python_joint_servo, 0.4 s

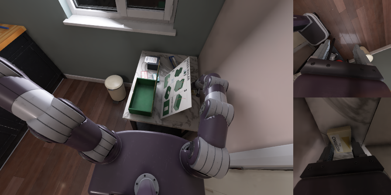R joints 15 81 11 47 10 24 -28, 630 -330 798, 31 -2 -95, -7 100 -4, 55. L joints 67 22 25 118 -12 13 -97, 173 474 956, -4 4 -100, 67 74 0, 75. Torso joints 782. Base. Camera 9 9 1642, 50 6 -86, 12 -99 0
right.servo_j([0.270, 1.407, 0.189, 0.825, 0.167, 0.419, -0.494])
right.gripper.move(0.055)
left.servo_j([1.162, 0.390, 0.442, 2.061, -0.210, 0.233, -1.697])
left.gripper.move(0.075)
torso.move(0.782)
base.move(0.000, 0.000, 0.000)

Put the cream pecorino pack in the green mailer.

right.servo_j([0.249, 1.150, 0.261, 1.066, 0.040, 0.444, -0.296])
right.gripper.move(0.045)
left.servo_j([1.163, 0.390, 0.441, 2.062, -0.209, 0.232, -1.700])
